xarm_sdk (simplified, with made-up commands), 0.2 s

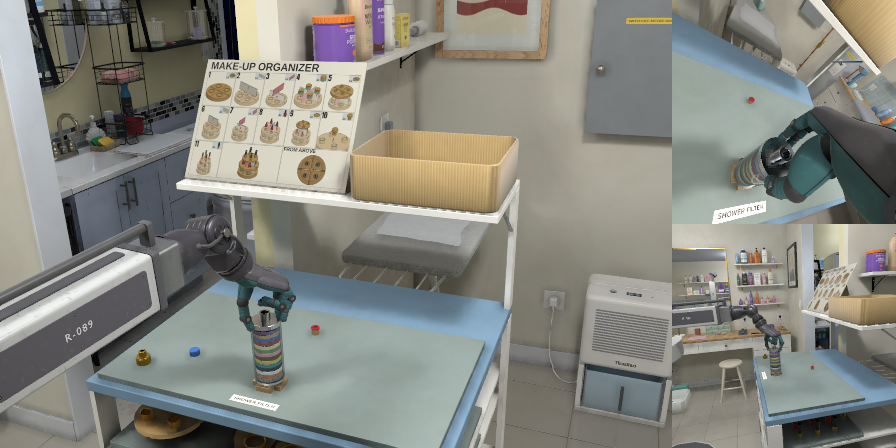R 666 -57 161, -1 1 -100, 89 -45 -1, 51, tips 15 13 122, 24 79 123, 6 79 123, -8 28 67, -17 30 58. Base. Camera -277 -718 775, 83 44 -35, 46 -89 -4
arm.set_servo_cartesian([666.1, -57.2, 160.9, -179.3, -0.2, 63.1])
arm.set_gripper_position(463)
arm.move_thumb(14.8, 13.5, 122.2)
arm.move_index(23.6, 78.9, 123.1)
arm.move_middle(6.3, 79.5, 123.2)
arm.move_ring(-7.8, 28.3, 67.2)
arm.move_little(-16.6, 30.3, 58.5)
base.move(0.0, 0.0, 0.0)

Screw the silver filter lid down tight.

arm.set_servo_cartesian([666.5, -57.0, 160.5, -179.9, 0.0, 35.6])
arm.set_gripper_position(325)
arm.move_thumb(15.8, 22.5, 121.2)
arm.move_index(23.6, 73.9, 123.1)
arm.move_middle(6.4, 72.9, 121.9)
arm.move_ring(-7.8, 29.3, 65.2)
arm.move_little(-16.1, 30.7, 59.2)
base.move(-0.1, 0.0, 0.0)
